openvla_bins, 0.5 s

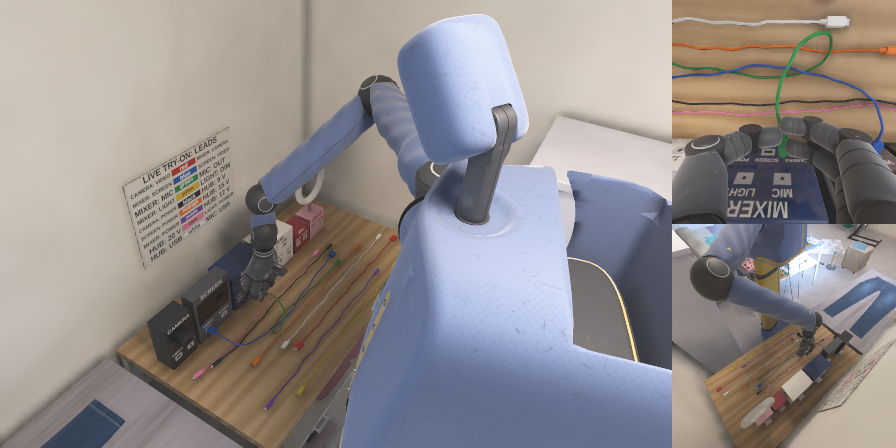R -235 217 1566, -12 75 65, -55 49 -67, 0, tips 0 -13 159, 15 4 160, -15 12 161. Base. Camera 1234, 4 -79 -61

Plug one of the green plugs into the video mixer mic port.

125 127 131 128 130 128 1 128 125 130 128 130 130 128 130 130 128 128 128
